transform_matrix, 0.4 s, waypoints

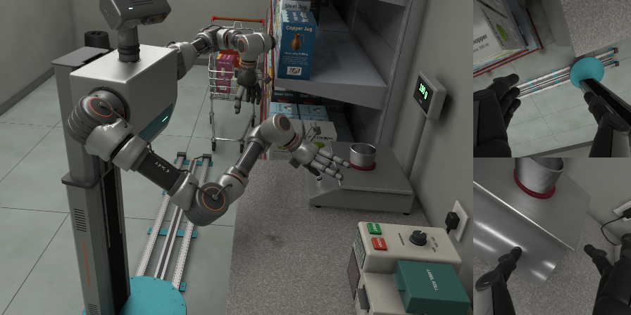R 681 94 118, 74 19 -65, 58 -67 47, 105, tips 0 -62 145, 23 102 129, 0 61 147, -23 102 129. L 328 392 186, 0 0 -100, -25 -97 0, 106, tips 0 63 145, 23 -61 146, 0 -60 146, -23 -61 146. Base. Camera 694 -1201 855, -21 85 -49, 96 27 5
right matrix: 0.344 0.579 0.739 0.681 0.722 -0.667 0.186 0.094 0.601 0.469 -0.647 0.118; gripper: 0.105; thumb: 0.000 -0.062 0.145; index: 0.023 0.102 0.129; middle: 0.000 0.061 0.147; ring: -0.023 0.102 0.129
left matrix: 0.969 -0.246 0.001 0.328 -0.246 -0.969 0.000 0.392 0.001 -0.001 -1.000 0.186; gripper: 0.106; thumb: 0.000 0.063 0.145; index: 0.023 -0.061 0.146; middle: 0.000 -0.060 0.146; ring: -0.023 -0.061 0.146
base: 0.000 0.000 0.000

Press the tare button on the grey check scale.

right matrix: 0.342 0.578 0.741 0.688 0.721 -0.667 0.188 0.095 0.603 0.470 -0.645 0.105; index: 0.023 0.102 0.130; middle: 0.000 0.060 0.147; ring: -0.023 0.102 0.130
left matrix: 0.969 -0.246 0.002 0.327 -0.246 -0.969 0.000 0.392 0.002 -0.001 -1.000 0.186; middle: 0.000 -0.061 0.146
